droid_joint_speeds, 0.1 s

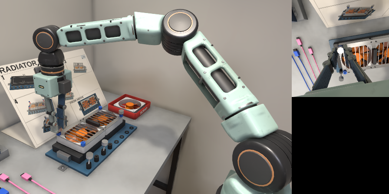R joints 20 53 60 73 -45 78 -158, 611 116 106, 1 0 -100, 26 -97 0, 20. Torso joints 235. Base. Camera 54 441 505, 51 -75 -42, -80 -59 9

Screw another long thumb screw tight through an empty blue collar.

[-0.18, -0.19, -0.43, 0.00, 0.35, -0.15, 1.93, 0.91, 0.000, 0.000, 0.000, 0.00]
